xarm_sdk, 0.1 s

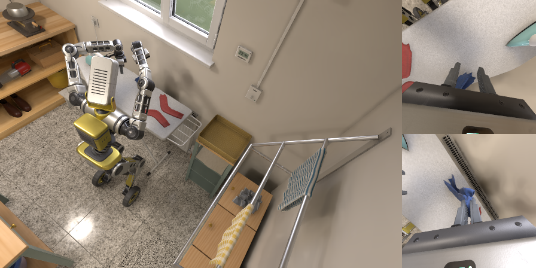R 541 92 1142, 39 8 -92, 85 -42 32, 8. L 449 233 1063, 1 0 -100, 67 74 1, 40. Base. Camera -514 -780 2195, 58 16 -80, 48 -86 18
right.set_servo_cartesian([541.4, 91.8, 1142.1, 160.8, -13.5, 68.4])
right.set_gripper_position(59)
left.set_servo_cartesian([448.7, 233.4, 1063.2, 179.6, 0.2, 138.0])
left.set_gripper_position(309)
base.move(0.0, 0.0, 0.0)

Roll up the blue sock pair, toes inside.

right.set_servo_cartesian([543.6, 89.0, 1164.8, 156.7, -13.8, 77.3])
right.set_gripper_position(57)
left.set_servo_cartesian([448.7, 233.6, 1062.9, 179.6, 0.2, 138.0])
base.move(0.1, 0.0, 0.0)
